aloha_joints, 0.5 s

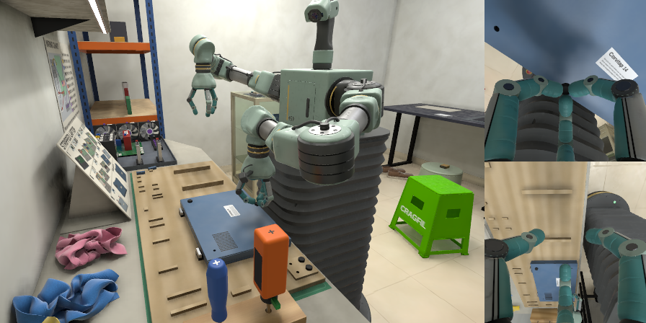R joints 114 63 -86 127 -113 129 51, 351 -292 277, 0 0 -100, -86 52 0, 60, tips 0 -38 146, 33 19 147, -33 19 147. L joints 81 40 -90 138 -135 111 40, 331 151 77, 0 0 -100, 93 -36 0, 9, tips 0 13 132, 11 -6 132, -11 -6 132. Torso joints 336. Base. Camera 659 809 467, -37 -87 -33, -92 39 0
[1.414, 0.706, -1.572, 2.408, -2.358, 1.941, 0.706, 0.06, 0.000, 0.013, 0.132, 0.011, -0.006, 0.132, -0.011, -0.006, 0.132, 1.989, 1.095, -1.508, 2.209, -1.964, 2.254, 0.899, 0.42, 0.000, -0.038, 0.146, 0.033, 0.019, 0.147, -0.033, 0.019, 0.147, 0.336, 0.000, 0.000, 0.000]

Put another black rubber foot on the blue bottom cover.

[1.442, 0.274, -1.617, 2.221, -2.340, 1.926, 0.587, 0.00, 0.000, 0.010, 0.129, 0.007, -0.003, 0.129, -0.007, -0.003, 0.129, 1.990, 1.096, -1.507, 2.211, -1.963, 2.254, 0.900, 0.42, 0.000, -0.038, 0.147, 0.033, 0.019, 0.147, -0.033, 0.019, 0.147, 0.336, 0.000, 0.000, 0.000]
